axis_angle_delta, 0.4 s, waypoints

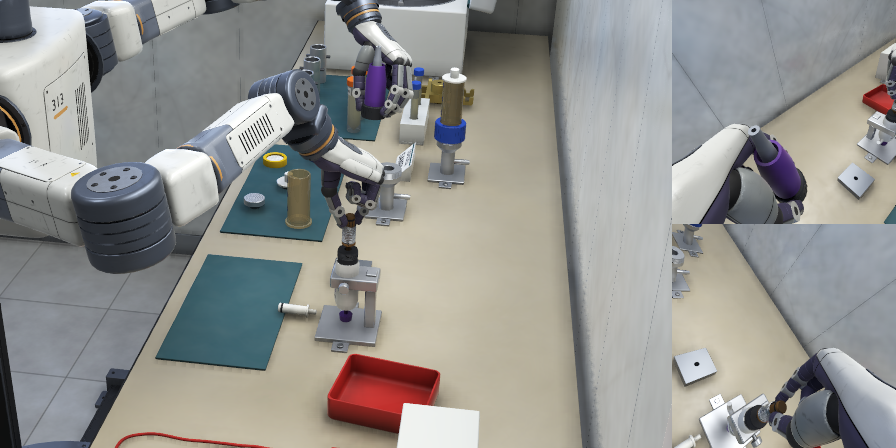R 552 -47 187, 0 0 -100, 86 50 0, 1, tips 15 36 124, 17 59 125, 6 44 65, -9 41 58, -21 39 52. L 550 255 236, -13 -39 -91, -94 34 -1, 31, tips 15 -23 124, 24 -69 125, 6 -70 125, -10 -42 56, -22 -41 51. Camera 712 -1379 897, -12 87 -47, 99 15 2

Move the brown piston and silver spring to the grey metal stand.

right position: 0.0 0.2 1.2; gripper: 0.0; thumb: 0.3 1.7 -0.7; index: 0.2 -1.6 -0.6; middle: 0.0 0.1 -0.2; ring: 0.0 0.0 0.0; little: 0.0 0.1 -0.1
left position: 0.0 0.0 0.0; rotation: 0.58 -0.12 0.80 0.4; gripper: 1.7; thumb: 0.3 -3.3 -1.1; index: -0.2 1.6 -0.5; middle: 0.0 1.7 -0.6; ring: 0.0 0.0 0.0; little: 0.0 0.0 0.0
